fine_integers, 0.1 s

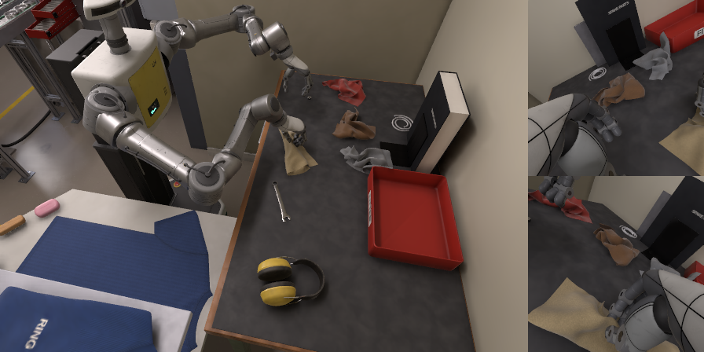R 646 35 958, -4 8 -100, 95 33 -1, 0, tips 18 45 132, 25 61 135, 6 61 134, -11 68 130. L 625 226 1052, -7 -15 -99, -99 -9 9, 54, tips 13 -16 134, 25 -86 135, 7 -86 135, -11 -86 132. Base. Camera 727 -835 1820, -14 61 -78, 98 21 -1
64644,3531,95793,-17786,-24925,-679,0,1788,4547,13223,2475,6094,13470,602,6064,13433,-1079,6830,13041,62540,22567,105200,22085,-20015,701,5393,1290,-1583,13375,2492,-8589,13526,698,-8604,13506,-1131,-8640,13170,0,0,0

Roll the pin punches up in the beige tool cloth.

64642,3554,96060,-17786,-24919,-670,0,1888,6329,12493,2275,4892,13040,585,5479,13212,-1082,6820,13043,62557,22568,105192,22084,-20014,699,5440,1259,-1588,13407,2489,-8534,13526,694,-8536,13501,-1127,-8585,13170,-17,-1,0
